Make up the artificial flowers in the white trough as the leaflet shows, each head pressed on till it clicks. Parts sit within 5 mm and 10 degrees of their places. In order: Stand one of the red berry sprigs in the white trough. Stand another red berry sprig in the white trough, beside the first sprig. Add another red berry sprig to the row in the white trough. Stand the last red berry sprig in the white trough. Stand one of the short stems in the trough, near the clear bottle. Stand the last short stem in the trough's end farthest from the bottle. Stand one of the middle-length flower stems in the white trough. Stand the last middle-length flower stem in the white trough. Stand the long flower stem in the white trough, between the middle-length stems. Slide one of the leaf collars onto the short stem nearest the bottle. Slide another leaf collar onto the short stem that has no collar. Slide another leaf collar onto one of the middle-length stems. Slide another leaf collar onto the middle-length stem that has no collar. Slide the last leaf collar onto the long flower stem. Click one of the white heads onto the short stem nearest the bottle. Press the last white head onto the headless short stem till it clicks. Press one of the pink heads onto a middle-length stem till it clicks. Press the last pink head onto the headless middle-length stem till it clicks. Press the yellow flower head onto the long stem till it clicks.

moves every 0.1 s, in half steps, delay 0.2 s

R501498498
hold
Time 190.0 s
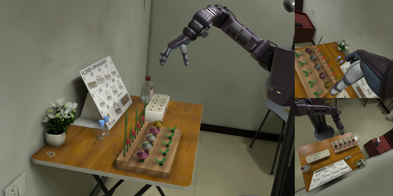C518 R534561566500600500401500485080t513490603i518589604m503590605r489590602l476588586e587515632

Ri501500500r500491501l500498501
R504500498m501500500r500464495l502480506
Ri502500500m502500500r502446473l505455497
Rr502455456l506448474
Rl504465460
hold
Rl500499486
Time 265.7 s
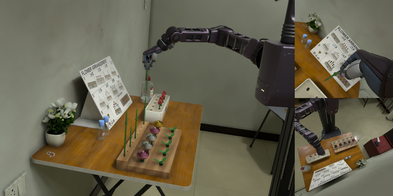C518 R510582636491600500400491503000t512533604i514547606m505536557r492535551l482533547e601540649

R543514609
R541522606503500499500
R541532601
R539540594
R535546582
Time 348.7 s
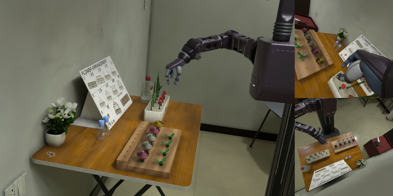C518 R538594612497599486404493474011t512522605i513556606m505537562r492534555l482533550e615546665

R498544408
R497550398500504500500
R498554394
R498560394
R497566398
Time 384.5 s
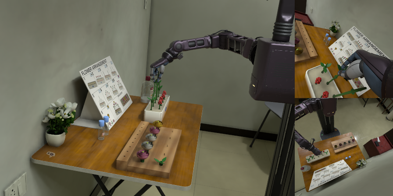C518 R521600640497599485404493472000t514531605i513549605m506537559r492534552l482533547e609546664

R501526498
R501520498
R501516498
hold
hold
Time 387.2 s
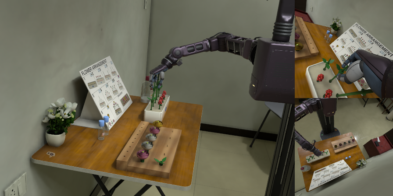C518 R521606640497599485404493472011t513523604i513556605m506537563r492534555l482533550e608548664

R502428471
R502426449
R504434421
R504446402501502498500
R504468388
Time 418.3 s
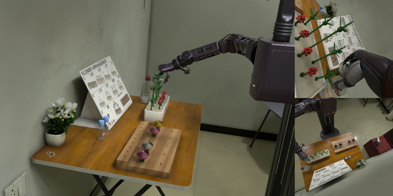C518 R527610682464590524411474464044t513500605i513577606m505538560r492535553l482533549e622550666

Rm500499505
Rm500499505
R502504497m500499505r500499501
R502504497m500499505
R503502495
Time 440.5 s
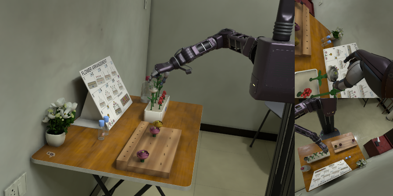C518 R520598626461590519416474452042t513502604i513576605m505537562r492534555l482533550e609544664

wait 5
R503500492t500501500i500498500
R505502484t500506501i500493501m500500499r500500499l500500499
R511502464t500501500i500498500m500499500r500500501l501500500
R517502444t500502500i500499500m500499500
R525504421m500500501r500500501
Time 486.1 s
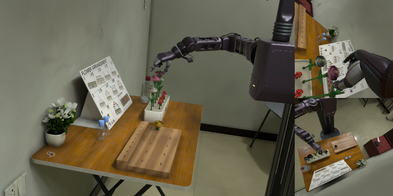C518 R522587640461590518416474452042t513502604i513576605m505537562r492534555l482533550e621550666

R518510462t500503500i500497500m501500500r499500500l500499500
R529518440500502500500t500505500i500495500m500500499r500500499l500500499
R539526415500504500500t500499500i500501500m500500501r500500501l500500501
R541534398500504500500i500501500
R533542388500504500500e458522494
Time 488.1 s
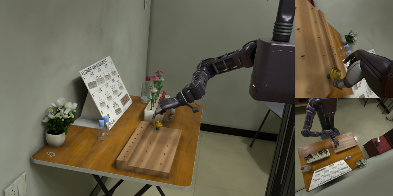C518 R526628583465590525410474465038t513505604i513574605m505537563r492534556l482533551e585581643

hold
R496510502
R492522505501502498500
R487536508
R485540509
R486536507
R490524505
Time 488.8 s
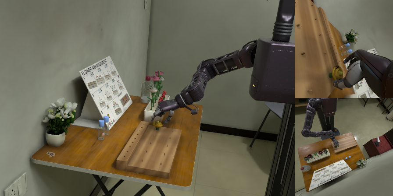C518 R525632584465590525409475466038t513505604i513574605m505537563r492534556l482533551e585583643

R496510502
R500504500
hold
hold
hold
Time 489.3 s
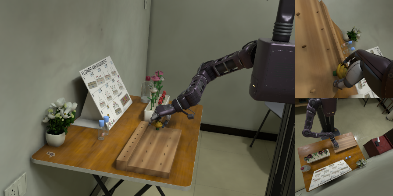C518 R523637585465590525409475466038t513505604i513574605m505537563r492534556l482533551e586584642

Rt500506500i500495500
R499498497499500502500
Ri500495500
R499500497t500505500i500495500
Rt500504500i500495500
R500502500i500495500
R500502500t500504500i500495500
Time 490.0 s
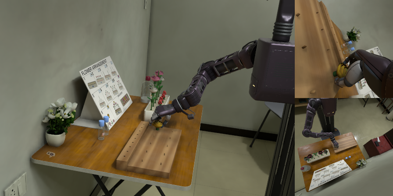C518 R522637585465590525410474466029t513511604i513568605m505537563r492534556l482533551e586585642

R500504500t500504500i500495500
Rt500504500i500495500
R498504499t500499500i500495500
Rt500499500i500499500
R497506501t500505500i500495499m500500499r500500499l500500499
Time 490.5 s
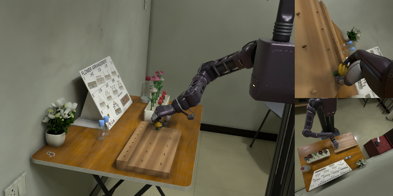C518 R522637585465590525410474466021t513515604i513561605m505537562r492534556l482533551e586585642

R500508500t500508499m500500497r500500497l501500498
R500510500i500494498
R500512500i500495499m500500498l501500498
R500512500m500500498r500500498l500500498
R500512500i500498500r500500498l500500498
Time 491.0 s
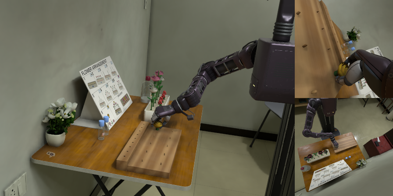C518 R522638585465590525410474466019t513515604i513556605m505538559r492534554l482533549e586585642

R498510499m500499499r500500498l500500498
R498506499r500500498
R500502500r500501498l500501499
R500500500l500501499
hold
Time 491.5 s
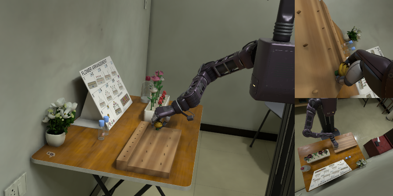C518 R522639585465590525410474466018t513516604i513554604m505539556r492534551l482533546e586586642

Rm500499500
hold
hold
R498492499e493490503
R498482499
R499458502t500504500
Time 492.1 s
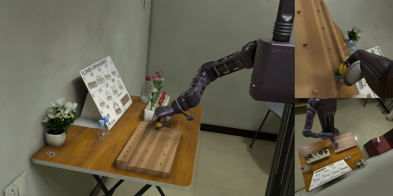C518 R522638585465590525409474466017t513516604i513555605m505537555r492535550l482534545e587585642

R500434507
R500410522m500500501
R502398537t500503500i501498500
R500396550500498500500r500500501e523426549
R501402558t500503500i501497500
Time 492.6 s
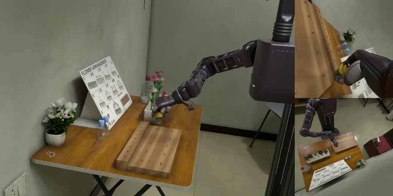C518 R522625588465590525410474466017t513516604i513556605m505537555r492535550l482534545e586579645

R500408562t500506500i500495499
R502414563t500504500i500496499
R501408568500498500500m500500501
R502408573i500496499l500500501
R502406578
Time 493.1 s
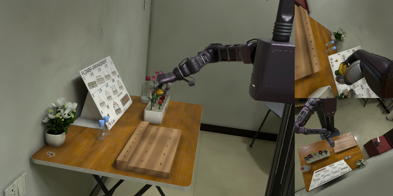C518 R522602603465590524410474466018t513517605i513556605m505537556r492535551l482534545e594563657

R501408582
R501414589
R501424594
R502436604
R501456608t500505499i500495499
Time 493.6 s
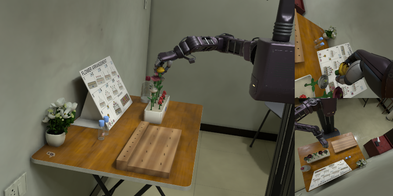C518 R522581623464590524410474465018t513517605i513557605m505537556r492535551l482534546e609551664

R501486608t500506499r499500499l500500499
R502514599i501494499
R501534575
R501542553m500499500
R500534526
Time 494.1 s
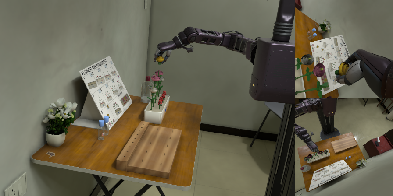C518 R522576648464590524410474465017t513517604i513557605m505537556r491535550l482534545e621548666

R501520510t500503499i500496499
R500506500502498501500m500500501
Rt500504500
Rt500504500i500495499r500500501l501500501
hold
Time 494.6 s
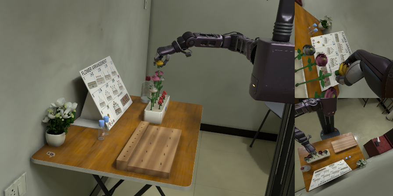C518 R522582653464590524410474464017t513517604i513556605m505537556r491534550l482534545e623549666

Ri500496499
R502502497
R505504496
R507508497
R505510496
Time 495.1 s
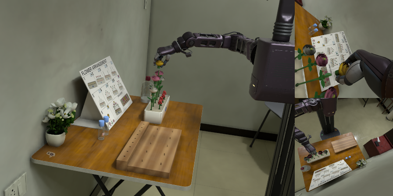C518 R522582653464590524411474464017t513517604i512557605m506537556r491534551l482534546e624549667

R504512498
R502512497
R501512498
R501512498
R501510498
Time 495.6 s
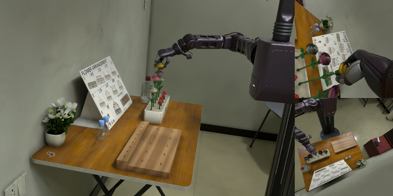C518 R523585653464590524411474464017t513517604i512557605m506537556r491534551l482534546e625549667

hold
hold
hold
R496504499t499505499i501494499
R491508503r500500499l500500499
R490512505
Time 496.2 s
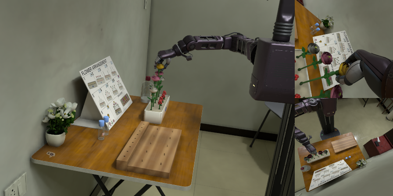C518 R523586653464590524411474464017t513517604i512556605m506537556r491534551l482534546e625549667

R492516505t500505500m500500501r500501499
R494518501
R497520501
R497518501t502506499m500500501
hold
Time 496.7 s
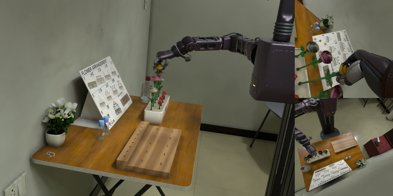C518 R522588654463590524411473464017t511517604i513555605m505538555r491535550l482534545e623550666

R497510501
R497506501
hold
hold
R498506499
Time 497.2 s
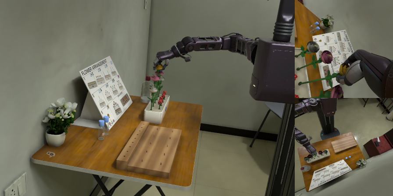C518 R522588654464590524411474464016t512517604i513554605m505539554r491535550l482534545e623550666

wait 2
R498502499
R498500499
R498498499
R498498499
R498498499500500500500
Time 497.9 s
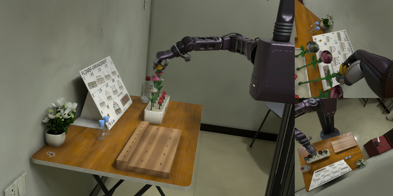C518 R522588654464590524411474464016t513517604i513554605m506538554r491535550l482534545e623550666

hold
Rt499504500i500498500
R501498498m500499502
hold
R501498498498500499500r500500501l500500501
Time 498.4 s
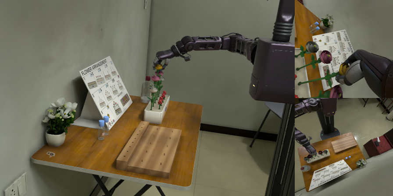C518 R522587654464590524410474464016t514517604i513554605m506538555r491535550l482534545e623550666

R499498497493500500500
R501498496487500498500
R501498496485500497500
R501498496485500497500
R499498497485500497500
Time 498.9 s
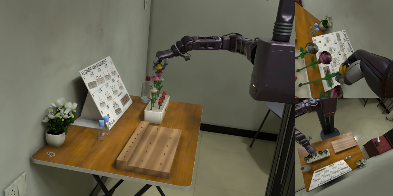C518 R522587654465591520410473465017t514517605i513555605m506537555r491535551l482534546e623550666

R501498498488500500500
hold
hold
R501500496
hold
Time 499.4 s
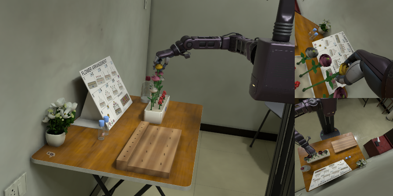C518 R522587653466593510410471468017t513517605i513555605m506537555r491535551l482534546e623549666

hold
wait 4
R501504498
R501510498498500499500
R501516498
R498520499
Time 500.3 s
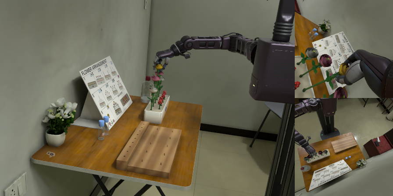C518 R522587653466593510410470468017t513517605i513555605m506537555r491535551l482534546e623549666

R498520499501500498500t499505499i501495498
Rr500500499l501500499
R498510499m500499502
R500498500t500506499
Ri500497500
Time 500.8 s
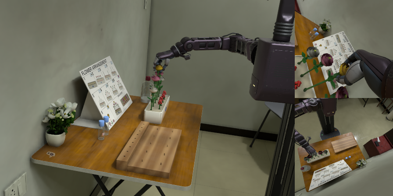C518 R522588653466593510410470468016t512517604i513554604m506538554r491535551l482534546e623550666

hold
Rt500504500i500498500
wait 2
Rt500502500i500498500m500500501
R501498496t500501500i500499500m500501500
Rt500498500i500502500m500501500
Rt500496500i500504500m500500501
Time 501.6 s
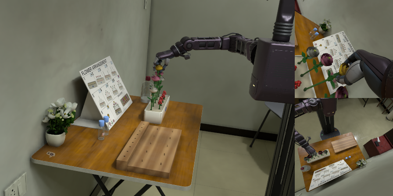C518 R522588653466594510410471468017t513517605i513555605m506537555r492535550l482534545e623550666

Rt500490500i500514500m500499502r500500501l500500501
Rt500483499i500522500m500498503r500499503
Rt500489500i500517500m500500504r500498503
Rm500499507r500498503l500500501
Rm499500507r500500502l500500501
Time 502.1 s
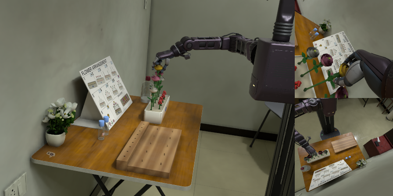C518 R522588653466594510410471468032t513507605i513567605m506537556r492535551l482534546e623550666

Rt500501500m499499507r500500502l500500501
Rm499500506l500500501
Rm500500505r500500501l500500501
R498506496l500500501
R499506494l501499502
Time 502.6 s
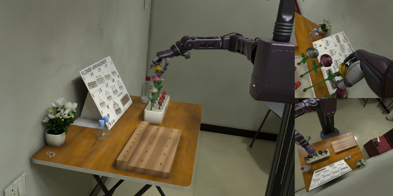C518 R522587653466593510410471468042t513502605i513577605m505536563r492533555l482534547e623550666

R497504493l500500501
R497504493m500500502l500500501
R497502493l500500501
hold
Rm500500501
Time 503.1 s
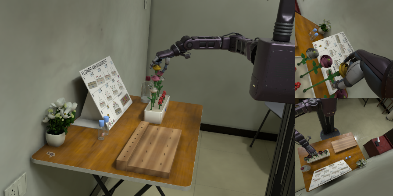C518 R522587652466593510410471468042t513502605i513577605m505536564r492533555l482534549e623550666

hold
Rm501500500
hold
Rm501500499
R501502498m500500499
R504502501
R507502504
R508500505
R508500505
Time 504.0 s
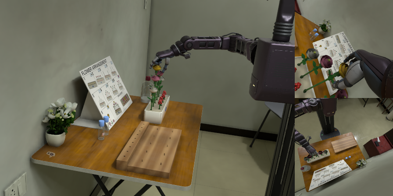C518 R522587652466594510410471468042t513502605i513577605m506537563r492533555l482533550e623550666

R507500504
R505500503m499500500
hold
R501496498
R499492497
